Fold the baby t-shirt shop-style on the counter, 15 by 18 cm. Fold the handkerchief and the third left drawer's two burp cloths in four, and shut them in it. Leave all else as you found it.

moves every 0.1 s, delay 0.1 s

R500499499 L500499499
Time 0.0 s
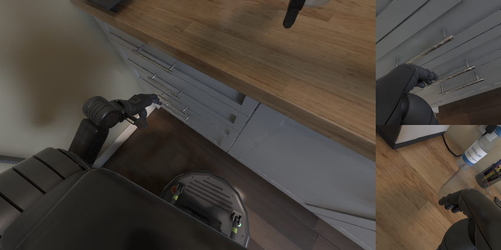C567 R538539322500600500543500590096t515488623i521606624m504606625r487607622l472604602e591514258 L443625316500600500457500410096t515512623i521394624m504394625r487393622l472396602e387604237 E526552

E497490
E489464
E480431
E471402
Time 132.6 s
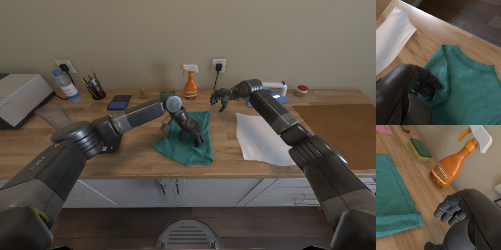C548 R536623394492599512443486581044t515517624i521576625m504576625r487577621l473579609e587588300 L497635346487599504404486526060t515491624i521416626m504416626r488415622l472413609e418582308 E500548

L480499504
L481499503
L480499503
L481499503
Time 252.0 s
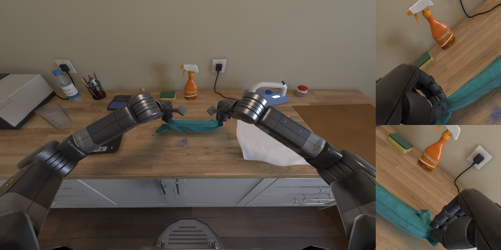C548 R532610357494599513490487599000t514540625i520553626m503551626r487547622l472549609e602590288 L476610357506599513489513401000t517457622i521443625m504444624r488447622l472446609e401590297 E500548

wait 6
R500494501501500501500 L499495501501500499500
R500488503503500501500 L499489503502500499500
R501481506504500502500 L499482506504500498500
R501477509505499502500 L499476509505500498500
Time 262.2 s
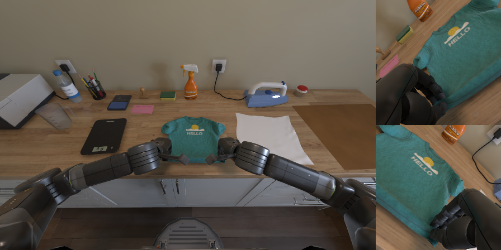C548 R532629323499600504490496599000t513541625i520553626m503552626r487547622l472549609e608600272 L476629323500600504489504401000t517457622i521443625m504444624r488447622l472446609e397603283 E500548

hold
L500499499
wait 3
R500502499499500500500 L500502499
R499506499 L501505499499500500500
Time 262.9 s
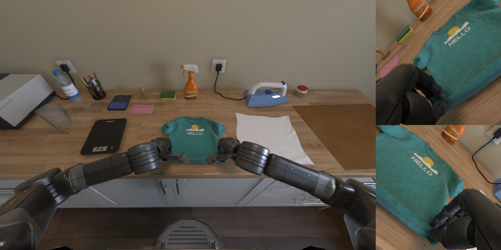C548 R532629323499600504490496599000t513541625i520553626m503552626r487547622l472549609e608600272 L475629323500600504489504401000t517457622i521443625m504444624r488447622l472446609e397603283 E500548

R499509499498500500500 L502509499497499500500
R499511499497500500500 L502511499497499500500
R500512501 L501512500
R500512502 L500512502
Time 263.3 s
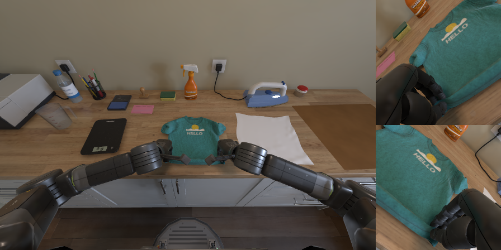C548 R532633323499600500490500599000t513541625i520553626m503552626r487547622l472549609e608601271 L476633323500600500490500401000t517457622i521443625m504444624r488447622l472446609e398605282 E500548

R500509503 L500510503e498499499
R499506503 L499507503
R499503502 L499503503500500500500
L499501501
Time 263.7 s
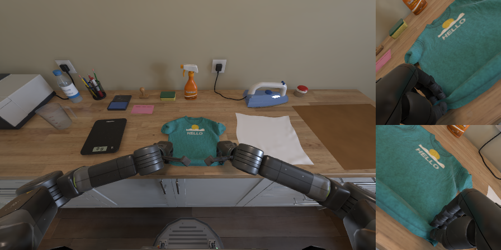C548 R532637324499600500490500599000t513541625i520553626m503552626r487547622l472549609e607602271 L476637324500600500490500401000t517457622i521443625m504444624r488447622l472446609e398605281 E500548

R500500500
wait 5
R500500500
hold
hold
hold
Rt504521492i500487495m501495497r500502500l499502501 Lt500489496i499509497m500502499r500498500l500498500
Rt502505497i501499499m501505499r500509501l498509501 Lt499501499i500500499m500495500r499491500l499492500
Rt502488499i501515500m501515499r500519501l499520501 Lt499515502i500490500m500487501r500488500l500484500
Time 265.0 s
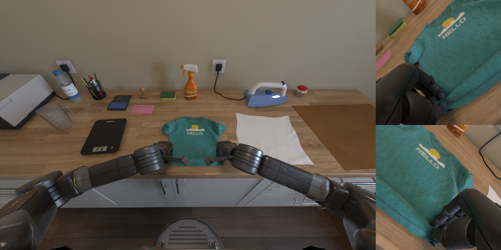C548 R532637325499600500490500599000t514541625i520553626m503552626r487548622l472550610e607602271 L476637324500600500490500401000t516457622i521443625m504444624r488446622l472444609e398605281 E500548

Rt501481500i501518500m500518500r500522500l500518500 Lt499520502i500486500m500486501r500486500
Rt501480500i500517498m500515500 Lt499518502i500487501r500489500l500491500
Rt500489500i500508499m500507500l501508499 Li500494501r500493500l501494500
Rt500497500i500502499l501505499 Lt500503500r500496500
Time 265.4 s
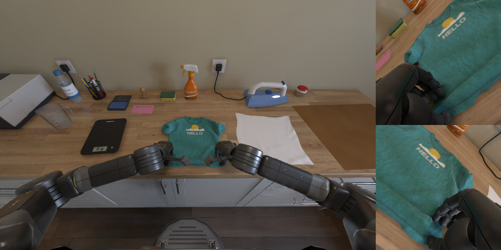C548 R532638324499600500490500599033t515523624i521571625m504571625r487571622l471570610e607602270 L476637324500600500490500401032t515476624i521429625m504430625r487431622l472429610e398605281 E500548

hold
Ri500499500
R499500499 L500500500
R500501498 L500500499
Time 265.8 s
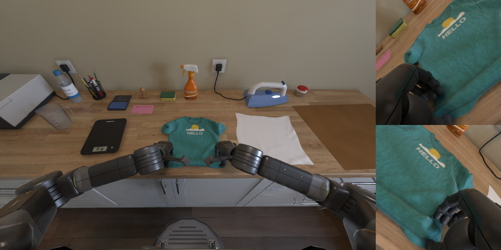C548 R532638324499600500490500599035t515522624i521571625m504572625r487572622l472574609e607602270 L476637325500600500490500401034t515478624i521428626m504429625r487428622l473426610e398605281 E500548

R500501497 L500501497
R500501496 L500501496
R500501495 L499501495
R500501495 L499500495
